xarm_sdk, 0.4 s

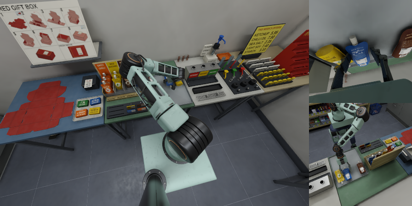R 597 -145 32, 55 -1 -84, 1 100 0, 73. Base. Camera -15 121 758, 49 -10 -87, -20 -98 0
arm.set_servo_cartesian([597.1, -145.1, 32.0, -180.0, 33.2, 179.5])
arm.set_gripper_position(452)
base.move(0.0, 0.0, 0.0)

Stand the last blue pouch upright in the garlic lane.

arm.set_servo_cartesian([595.7, -145.1, 30.1, -179.9, 33.2, 179.5])
arm.set_gripper_position(359)
base.move(0.0, 0.1, 0.0)
